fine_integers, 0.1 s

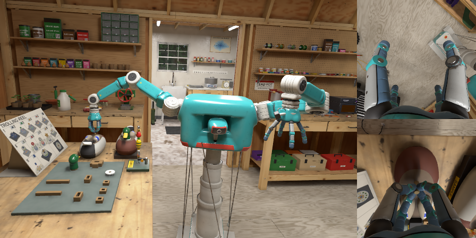R 15 -788 114, 3 1 -100, 51 86 3, 4, tips 0 -9 121, 9 0 122, 0 9 122, -9 0 121. L 509 249 300, 1 0 -100, 0 -100 0, 126, tips 0 73 123, 73 0 123, 0 -73 123, -73 0 123. Base. Camera 1424 -66 569, -97 -11 -23, -13 99 4
1479,-78816,11436,8196,30043,334,444,0,-890,12121,892,0,12161,0,894,12184,-900,0,12140,50884,24895,30032,31410,6,80,12610,0,7272,12312,7280,0,12308,0,-7278,12309,-7279,0,12308,0,0,0

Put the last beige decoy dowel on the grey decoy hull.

1422,-78769,9977,8194,30072,344,0,0,1947,9669,-2872,0,8294,0,-2983,8115,2853,0,8191,50873,24849,30050,31415,7,84,12610,0,7273,12311,7280,0,12308,0,-7279,12309,-7280,0,12308,13,0,0
